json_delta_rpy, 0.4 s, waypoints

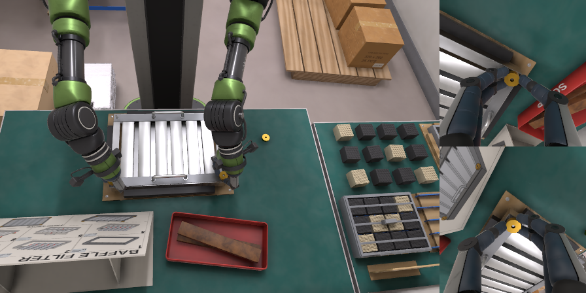R 476 -150 55, -1 0 -100, -76 -66 1, 15, tips 0 -18 145, 12 14 146, -12 15 146. L 473 160 55, -1 0 -100, 92 38 -1, 15, tips 0 18 144, 12 -15 146, -12 -15 146. Base. Camera 787 4 877, -44 16 -88, 9 99 14

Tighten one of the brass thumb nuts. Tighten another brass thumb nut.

{"right": {"position": {"x": 1.7, "y": 0.4, "z": 1.2}, "rotation": {"roll": 0.0, "pitch": -1.0, "yaw": -9.0}, "grip": 0.19, "thumb": {"thumb_x": 0.0, "thumb_y": -5.5, "thumb_z": 0.2}, "index": {"index_x": 0.0, "index_y": 5.5, "index_z": 0.3}, "middle": {"middle_x": 0.0, "middle_y": 4.9, "middle_z": 0.4}}, "left": {"position": {"x": 0.8, "y": 0.0, "z": 0.5}, "rotation": {"roll": -0.3, "pitch": -0.7, "yaw": -8.6}, "grip": 0.20, "thumb": {"thumb_x": 0.0, "thumb_y": 5.6, "thumb_z": 0.3}, "index": {"index_x": 0.0, "index_y": -5.5, "index_z": 0.3}, "middle": {"middle_x": 0.0, "middle_y": -5.3, "middle_z": 0.2}}}
